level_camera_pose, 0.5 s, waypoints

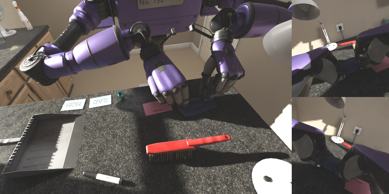R 134 485 449, 36 93 -1, 26 -11 -96, 0, tips 27 68 216, 29 96 218, 12 78 110, -17 75 98, -39 73 89. L 245 485 479, -31 93 -18, -26 10 96, 0, tips 26 -68 216, 28 -97 218, 12 -79 109, -18 -76 98, -39 -74 88. Camera 1423, -5 70 71, 100 7 0
R533621362536593499526489404000t500500500i500500500m500500500r500500500l500500500 L561621370469593482474510596000t500500500i500500500m500500500r500500500l500500500

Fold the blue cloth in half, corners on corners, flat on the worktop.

R534617361534594505527495404000t500505499i500496499l501500500 L561617368467594488474504597000t501495499i501504499l501501501
